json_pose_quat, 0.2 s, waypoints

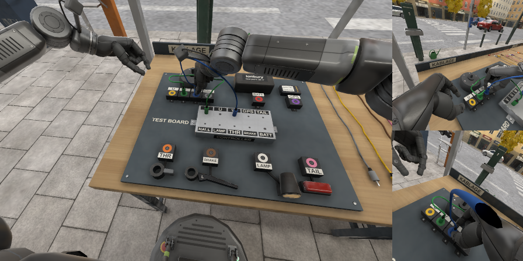R 573 69 60, -3 22 -98, 97 26 3, 0, tips 15 37 124, 17 58 126, 7 45 63, -10 43 56, -22 41 51. L 574 242 130, -17 -64 -74, -97 26 0, 7, tips 15 -31 124, 15 -62 125, 6 -43 74, -10 -40 66, -22 -39 59. Base. Camera 151 12 418, 56 9 -82, 12 -99 -2
{"right": {"position": [0.573, 0.069, 0.060], "rotation": [0.080, -0.603, -0.790, -0.077], "gripper": 0.000, "thumb": [0.015, 0.037, 0.124], "index": [0.017, 0.058, 0.126], "middle": [0.007, 0.045, 0.063], "ring": [-0.010, 0.043, 0.056], "little": [-0.022, 0.041, 0.051]}, "left": {"position": [0.574, 0.242, 0.130], "rotation": [0.284, 0.568, -0.741, 0.217], "gripper": 0.007, "thumb": [0.015, -0.031, 0.124], "index": [0.015, -0.062, 0.125], "middle": [0.006, -0.043, 0.074], "ring": [-0.010, -0.040, 0.066], "little": [-0.022, -0.039, 0.059]}, "base": [0.000, 0.000, 0.000]}

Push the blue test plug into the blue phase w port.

{"right": {"thumb": [0.015, 0.033, 0.124], "index": [0.016, 0.061, 0.125], "middle": [0.007, 0.044, 0.070], "ring": [-0.010, 0.041, 0.063], "little": [-0.021, 0.039, 0.056]}, "left": {"little": [-0.021, -0.039, 0.059]}}
